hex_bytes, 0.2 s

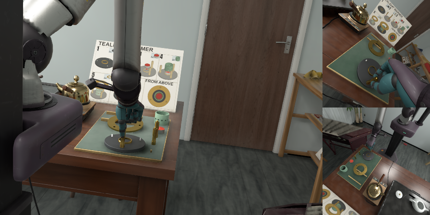R -73 412 1086, 1 100 4, 8 -4 100, 3, tips 15 34 124, 16 59 126, 7 45 64, -10 42 57, -22 41 51. Camera 1271, 3 28 96, 99 -11 0

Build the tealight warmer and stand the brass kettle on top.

800800800800800800E777C77B880C82184280D8007FF80D8017FE81C8057FB80C
